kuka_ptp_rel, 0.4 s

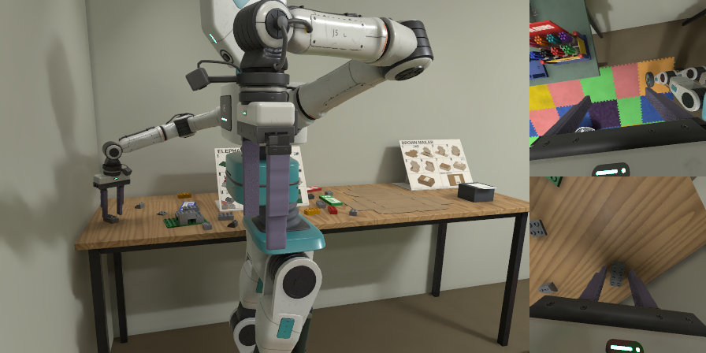R joints 71 54 -87 71 76 -71 -108, 539 -439 817, 8 -11 -99, 79 61 0, 51. L joints 53 130 -55 106 114 -89 -18, 186 597 1091, 0 0 -100, 0 -100 0, 128. Torso joints 400. Base. Camera 308 1076 1257, -25 -95 -20, -97 25 1

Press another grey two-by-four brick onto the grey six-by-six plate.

R: PTP_REL {A1 -0.14, A2 -0.70, A3 -1.83, A4 -1.28, A5 0.66, A6 1.84, A7 0.30}
R: GRIP(11.1)
L: PTP_REL {A1 0.00, A2 0.08, A3 0.17, A4 -0.07, A5 0.10, A6 -0.17, A7 -0.05}
SET_torso({t1 -1.2})
